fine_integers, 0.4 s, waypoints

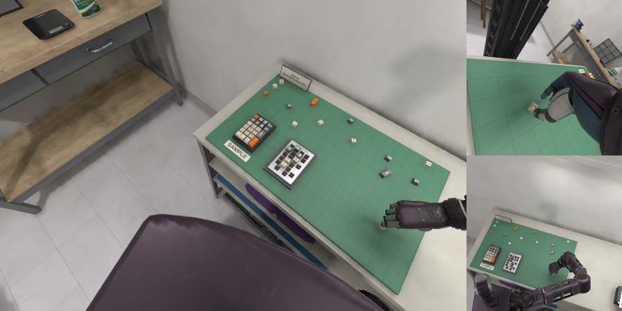R 348 -322 50, 0 1 -100, -34 94 0, 12, tips 12 22 105, 13 57 105, 6 36 62, -8 34 55, -18 33 50. Base. Camera 108 23 586, 42 20 -89, 42 -91 0
34841,-32176,4977,-5393,30892,72,1228,1202,2161,10470,1286,5670,10516,556,3626,6182,-804,3430,5523,-1789,3253,4983,0,0,0

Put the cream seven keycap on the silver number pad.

34997,-31938,2624,-5718,30858,27,1266,1215,2160,10472,1288,5724,10549,551,3630,6133,-806,3430,5531,-1729,3259,4928,12,3,2
